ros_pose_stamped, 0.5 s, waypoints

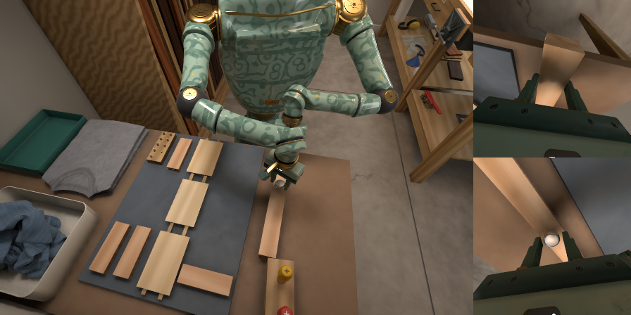R 515 -32 876, 0 0 -100, -66 -75 0, 40. L 364 21 841, 34 -12 -93, 32 95 0, 50. Base. Camera 913 -185 1569, -60 2 -80, 8 100 -3
right_pose: {position: {x: 0.5150, y: -0.0318, z: 0.8759}, orientation: {x: 0.935, y: -0.356, z: 0.000, w: 0.003}}
right_gripper: {position: 0.0401}
left_pose: {position: {x: 0.3638, y: 0.0212, z: 0.8407}, orientation: {x: 0.161, y: 0.970, z: -0.030, w: 0.179}}
left_gripper: {position: 0.0496}
base: {forward: 0.0000, left: 0.0000, turn_left: 0.000}

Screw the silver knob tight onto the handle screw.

right_pose: {position: {x: 0.5147, y: -0.0310, z: 0.8757}, orientation: {x: 0.982, y: 0.191, z: 0.000, w: 0.003}}
left_pose: {position: {x: 0.3638, y: 0.0213, z: 0.8411}, orientation: {x: 0.160, y: 0.970, z: -0.030, w: 0.179}}
left_gripper: {position: 0.0395}
base: {forward: -0.0002, left: 0.0001, turn_left: 0.000}
